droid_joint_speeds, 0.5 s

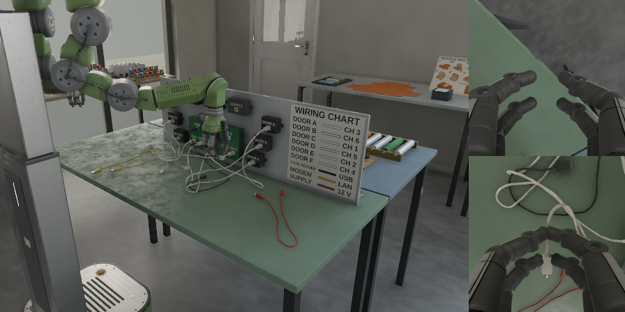R joints 39 -31 83 47 43 -124 4, 374 -433 142, -1 0 -100, 100 1 -1, 0, tips 19 -4 146, 18 5 146, -18 11 146, -18 -12 146. L joints 49 -14 63 64 62 -149 -124, 348 503 186, 0 0 -100, 72 69 0, 24, tips 19 20 147, 18 -20 147, -18 -20 147, -18 21 147. Torso joints 810. Base. Camera -581 -1344 665, 70 60 -37, 65 -76 0

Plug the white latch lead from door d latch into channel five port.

[-0.31, 0.09, -0.19, 0.17, 0.06, -0.09, -1.35, 1.00, 0.000, 0.000, 0.000, 0.000, 0.000, 0.000, 0.000, 0.000, 0.000, 0.000, 0.000, 0.000, 0.00, 0.00, 0.00, 0.00, 0.00, 0.00, 0.00, 0.81, 0.000, 0.000, 0.000, 0.000, 0.000, 0.000, 0.000, 0.000, 0.000, 0.000, 0.000, 0.000, 0.000, 0.000, 0.000, 0.000]
